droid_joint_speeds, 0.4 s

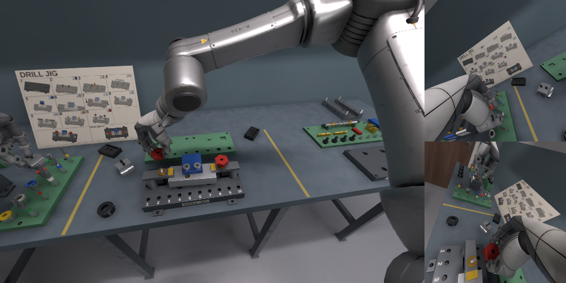R joints 114 44 -92 110 -91 43 -137, 485 89 141, 1 0 -100, 59 81 1, 28, tips 15 26 134, 26 71 136, 6 69 135, -11 47 60. L joints 103 110 -85 127 -95 72 -125, 462 380 192, 0 0 -100, -97 -23 0, 6, tips 16 -34 134, 17 -67 135, 7 -47 80, -11 -43 71. Torso joints 618. Base. Head -9 41. Camera 138 -11 465, 74 -12 -66, -16 -99 0

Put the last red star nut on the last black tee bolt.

[-0.01, 0.03, 0.01, 0.15, 0.01, -0.06, -0.07, 0.87, 0.000, 0.000, 0.000, 0.000, 0.000, 0.000, 0.000, 0.000, 0.000, 0.000, 0.000, 0.000, 0.00, 0.00, 0.00, 0.00, 0.00, 0.00, 0.00, 0.94, 0.000, 0.000, 0.000, 0.000, 0.000, 0.000, 0.000, 0.000, 0.000, 0.000, 0.000, 0.000, 0.002, 0.000, 0.000, 0.000, 0.00, 0.00]
